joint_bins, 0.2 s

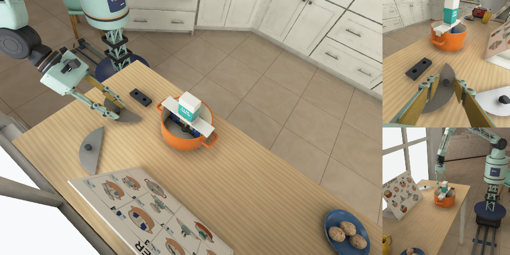R joints 52 59 100 82 44 31, 736 -529 900, 65 29 -71, 41 -91 0, 48. Torso joints 235. Base. Camera 1190 -725 1539, -23 45 -86, 78 61 12

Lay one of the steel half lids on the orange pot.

128 128 128 129 128 127 11 128 128 128 128
